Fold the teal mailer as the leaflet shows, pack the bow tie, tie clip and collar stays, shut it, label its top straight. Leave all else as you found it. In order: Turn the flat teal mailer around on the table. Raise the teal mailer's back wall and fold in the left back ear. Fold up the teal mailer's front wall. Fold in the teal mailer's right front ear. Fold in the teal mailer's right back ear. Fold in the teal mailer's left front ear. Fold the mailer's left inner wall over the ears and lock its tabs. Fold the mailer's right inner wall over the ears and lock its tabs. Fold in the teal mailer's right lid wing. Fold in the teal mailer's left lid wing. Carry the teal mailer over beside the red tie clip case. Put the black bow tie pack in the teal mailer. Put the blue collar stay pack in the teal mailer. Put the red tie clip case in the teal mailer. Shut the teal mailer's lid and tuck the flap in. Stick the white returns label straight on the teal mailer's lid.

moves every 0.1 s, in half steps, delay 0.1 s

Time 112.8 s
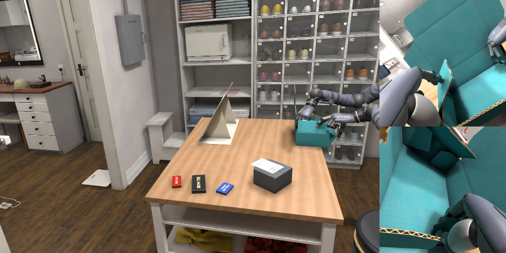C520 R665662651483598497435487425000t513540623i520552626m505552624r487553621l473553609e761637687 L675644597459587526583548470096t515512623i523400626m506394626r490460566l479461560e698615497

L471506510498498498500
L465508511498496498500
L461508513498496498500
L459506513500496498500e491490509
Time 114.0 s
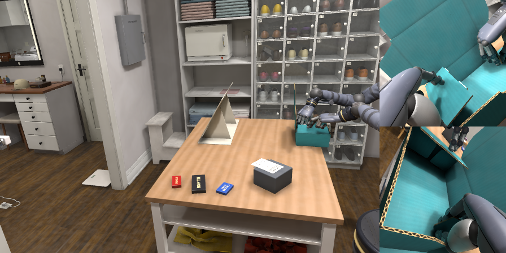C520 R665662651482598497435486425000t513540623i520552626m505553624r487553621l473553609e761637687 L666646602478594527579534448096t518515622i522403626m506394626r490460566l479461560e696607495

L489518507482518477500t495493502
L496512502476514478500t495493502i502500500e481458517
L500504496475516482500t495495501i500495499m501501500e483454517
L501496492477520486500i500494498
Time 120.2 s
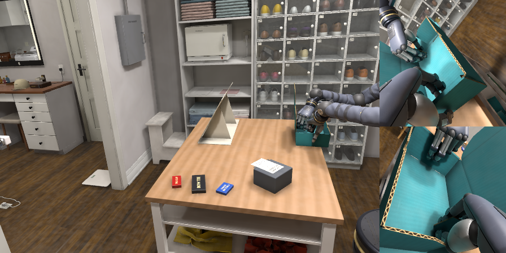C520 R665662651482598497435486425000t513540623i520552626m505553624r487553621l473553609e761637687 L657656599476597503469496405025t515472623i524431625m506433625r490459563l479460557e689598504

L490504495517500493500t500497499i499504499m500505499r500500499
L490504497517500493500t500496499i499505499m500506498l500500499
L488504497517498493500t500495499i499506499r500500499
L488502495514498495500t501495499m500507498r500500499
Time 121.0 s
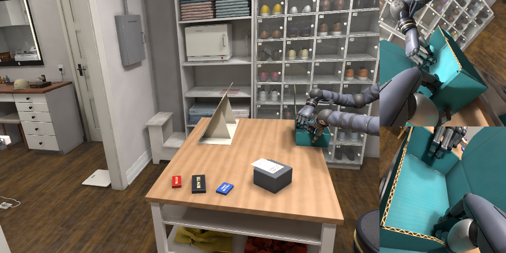C520 R665662651483598497435486425000t513540623i520552626m505553624r487553621l473553609e761637687 L657656598482596523469517406018t516467622i524434625m506434625r490459561l479460555e693605498

Lt501490497i499509498m499511496
Lt501489497r499500499
Lt501488497i499510498m499512496l500499499
L494506504t501487496i498510497r500500499
Lt501486495i498511497m500512495r500499499
L492506501t502484495m499512495r500499499l501500499
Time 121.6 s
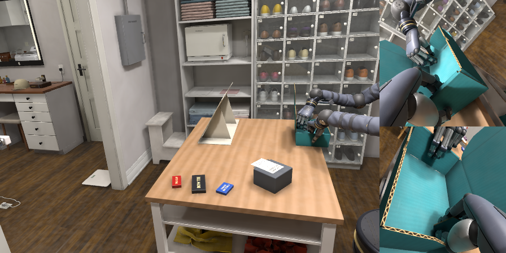C520 R665662651483598497435486425000t513540623i520552626m505553624r487553621l473553609e761637687 L657656598482595523470517406017t515467623i523435625m506435626r490458559l478459554e693605498

Lt502483494i499511497m499513495r500499499
L494506504t502482493m499513494r500500499
Lt502481493i499512496m500514494r500500499l500499499
Lt503480492i498512496r500500499
Lt503479492i498513496r500500498
Ll500500499
L492504503494500500500t501490496i500506498m499507497r500500499
L492504503488500501500t500501500i501500500m499500500r500500501l500500501
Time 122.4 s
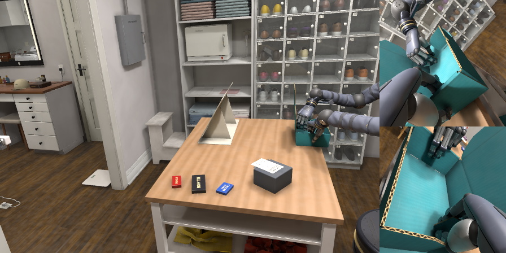C520 R665662651483598497435486425000t513540623i520552626m505553624r487553621l473553609e761637687 L657656598482596523470517406016t515466623i523435625m507436626r490458556l478458552e693605498

L492506503480500504500i500499500m500499500l500500501
L494506506471500508500
L493508508469500510500
L493508508475500508500
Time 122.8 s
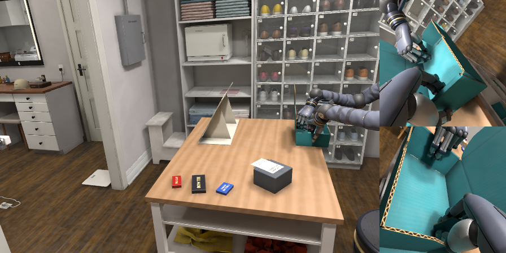C520 R665662651482598497435486425000t513540623i520552626m505553624r487553621l473553609e761637687 L657656598477597507469500405021t515468623i524433625m506434626r490458558l478458552e691600501

L494510506484500503500i500502500
Lm500501500
L492510501i500502500
L492510501498500500500t500498499m500501500
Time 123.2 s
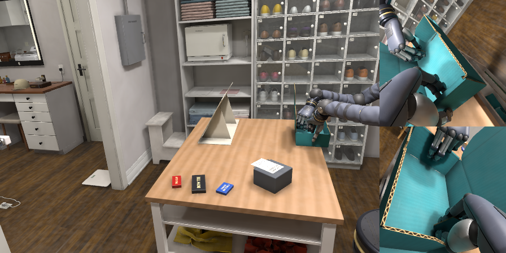C520 R665662651482598497435486425000t513540623i520552626m505553624r487553621l473553609e761637687 L657655598474597498469490405021t515469623i524433625m507434625r490458558l478458552e689597506

Lt500497499i500503499
Lt499500500i500502500r500501503l501501502
L492510499504500498500t500492499i499506499m500506498r500502507l501502506
L492510497510500495500t502482494i499511497m499511496r500501504l501502504
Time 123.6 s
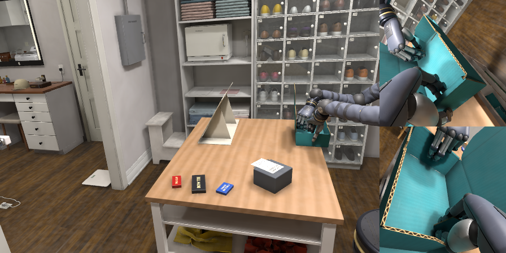C520 R665662651482598497435486425000t513540623i520552626m505553624r487553621l473553609e761637687 L657655598474597498469490405021t515469623i524433625m507435625r490458559l478459553e688597506

L490510495519500491500t503474490i498515495m499514494r500500499l501500500
L490508495525500490500r500500497
L490506495529500490500t503476490i498515495m499515493r500500497
L490506495531500488500r500500497l500500498e520530471
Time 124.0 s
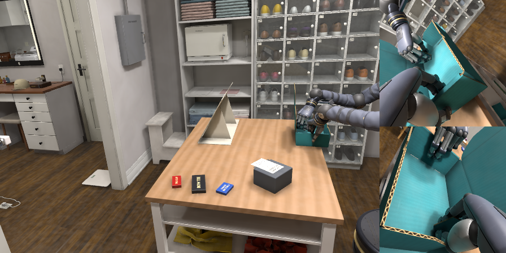C520 R665662651483598497435486425000t513540623i520552626m505553624r487553621l473553609e761637687 L657656598479597513469506405016t515466623i524434625m506435625r490459560l479460555e691601501

L490504497529500490500l500500498
L490504499523498492500t504479492i498516495m500516493r500499497
L490502501514498495500l500499498
L492502503508500497500
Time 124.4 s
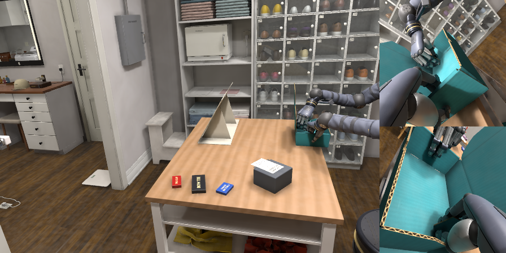C520 R665662651483598497435487425000t513540623i520552626m505553624r487553621l473553609e761637687 L656656597485594531471525408014t514463622i524435625m507435626r490459557l479460553e695607496

hold
Lm498516492r499499499l500499499
hold
hold
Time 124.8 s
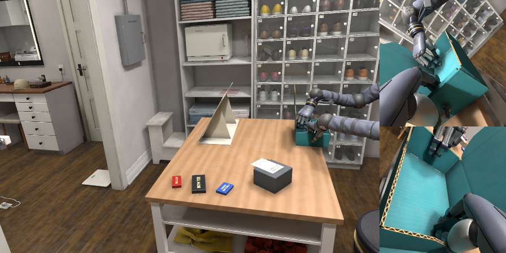C520 R665662651483598497435486425000t513540623i520552626m505553624r487553621l473553609e761637687 L656656597485593533471527408013t515463622i524436625m507436626r490458556l478458551e696608496

hold
hold
L494502504500500500500t504481493i498513495m499515493
L494504506494500502500t502491497i499506498m500507497
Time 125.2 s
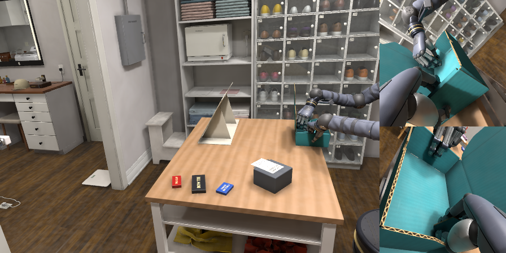C520 R665662651483598497435486425000t513540623i520552626m505553624r487553621l473553609e761637687 L656656597485593532470527408012t515463622i524436625m506436626r490457556l478458551e696608496

L495504508486500503500t500501500i500499500m500499500
L495504510477500506500i500499500m500499500
L495506512471500508500t500501500i500499500m500499500
L497508510469500508500
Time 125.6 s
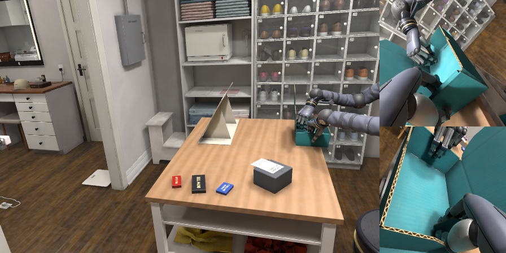C520 R665662651483598497435487425000t513540623i520552626m505553624r487553621l473553609e761637687 L656655598481596520470514406016t515466622i524435625m506435626r490457556l478458551e693604498

L495508510469500508500e480464531
L495508510473500506500e482468531
L495508508480500504500t500497499e488476521
L494508506490500503500
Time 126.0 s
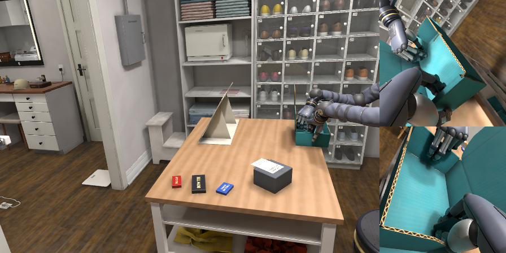C520 R665662651483598497435486425000t513540623i520552626m505553624r487553621l473553609e761637687 L657656598475597501470493405018t515467622i524434625m506435626r490457556l478458551e689597504

Lt500496499
Li500501500
Lt500495499
Lt500505502i499501500m500506500r500502510l501503509
L494506502506500496500t500506502m500506499
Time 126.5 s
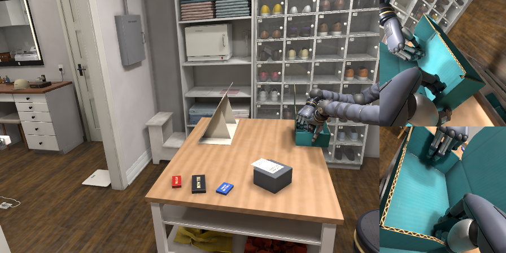C520 R665662651483598497435486425000t513540623i520552626m505553624r487553621l473553609e761637687 L657656598474596498470490405018t515467622i524434625m506434626r490457556l478458551e688596506

L492506499515500493500t500503501m500501499
L490506497521500492500t501490498i499506499m500505497r500500501l500500501
L490506495527500490500t502478493i499511497m499510495r500500498l500500497
L490506495531500488500t503472489i498515495m499514494r500500497l501500497
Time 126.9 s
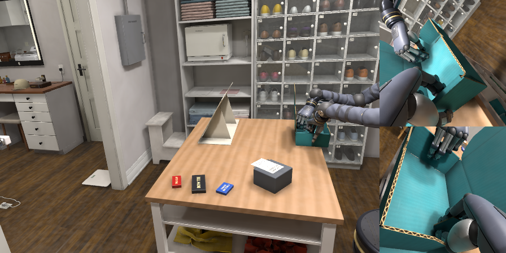C520 R665662651482598497435486425000t513540623i520552626m505553624r487553621l473553609e761637687 L657655598477597508469500405018t515469624i523436625m506437625r490459565l479461559e690599502

L490506495531500488500t503475490m499513494r500500497
L490504497525500492500i498514495m499515493r500500497l501499498
L490504499519498493500l501499498
L490504501512498495500r500499497l500500498
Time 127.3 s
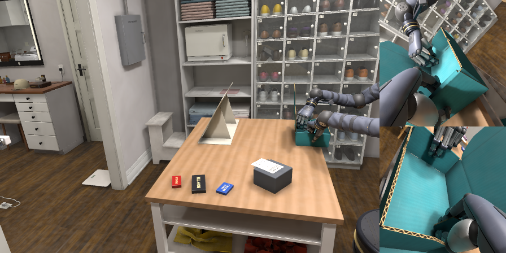C520 R665662651483598497435486425000t513540623i520552626m505553624r487553621l473553609e761637687 L657656597484595528470522407012t514465623i523438625m506438625r490459561l479461556e694606496

Ll500500498
L492502503
Lr500499497l500499498
hold
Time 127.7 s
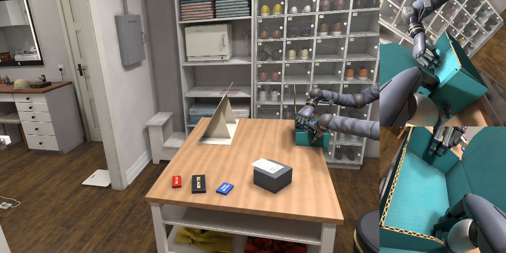C520 R665662651483598497435486425000t513540623i520552626m505553624r487553621l473553609e761637687 L656656597485593533471527408012t514464622i523438625m506438626r490458559l479460554e696608495

hold
L494504506492500501500t502489497i499507498m500508497r500500499
L493504508484500503500t500501500i500499500m500501500r500501501l500501501
L495504510477500506500t500502500i500499500m500499500e481466519
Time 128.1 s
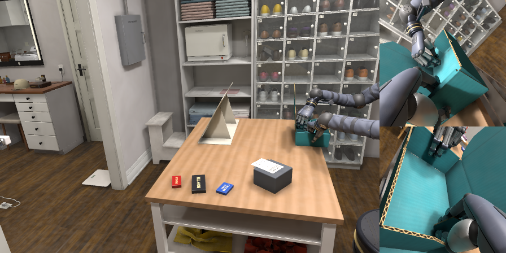C520 R665662651483598497435486425000t513540623i520552626m505553624r487553621l473553609e761637687 L656656597484594529470523407012t514465623i523438625m506438626r490457557l478459552e695607496

L495506510473500508500t500502500i500498500m500497500e478460522
L495508510469500508500
L495508510469500508500
L495508510473500506500
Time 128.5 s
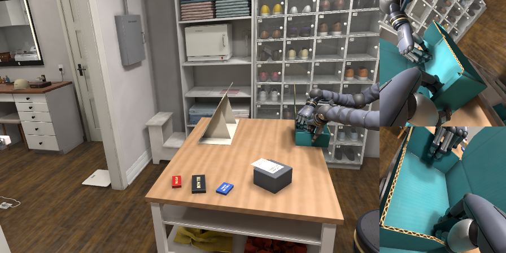C520 R665662651483598497435486425000t513540623i520552626m505553624r487553621l473553609e761637687 L656656598478597509470502405018t514467623i523436625m506435626r490458558l478460553e691599501

L495508508480500504500
hold
Lt499499499
L494506504498500500500
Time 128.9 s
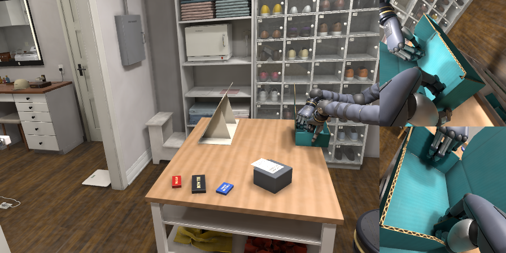C520 R665662651483598497435486425000t513540623i520552626m505553624r487553621l473553609e761637687 L657656598474597498470490405019t514468623i523435625m506434626r490458558l478460553e688596506

hold
hold
Lt500498499i500500499
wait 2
L496506504t501504502i500499500m500502499r500502508l501501507
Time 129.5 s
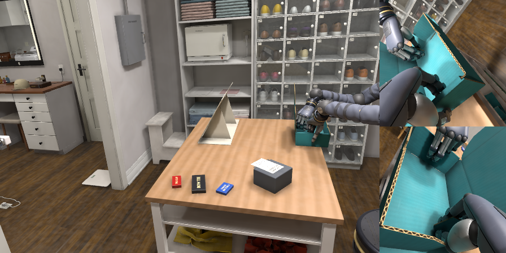C520 R665662651483598497435486425000t513540623i520552626m505553624r487553621l473553609e761637687 L657656598474597498470489405019t514468622i523435625m506434626r490458558l478460553e688595506

Lt502501501i500501500m500504498r500501507l501500506
Lt502496500i500503500m500506498r500500503l501500502
Lt501492498i500504499m500504498r500499498l501499497
Lt501494499m500503499l501500497
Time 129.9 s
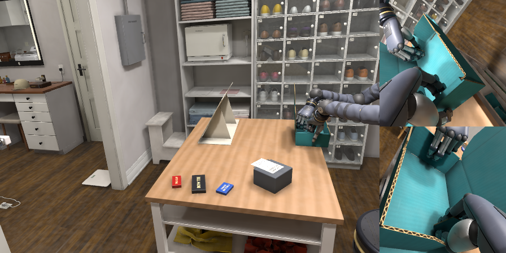C520 R665662651482598497435486425000t513540623i520552626m505553624r487553621l473553609e761637687 L657656598474596498470490405017t515468623i523436625m506438624r490459563l479461558e688595506

L492506501504500496500t501489497i499505499m500506498r500500497l500500498
L492506501510500495500t502485495i499507498m500508497r500500497l500500498
L492504499519500493500i499508498m500509497l500500498
L492504497525500492500t502485495i499508498m499510497r500499497l500499498
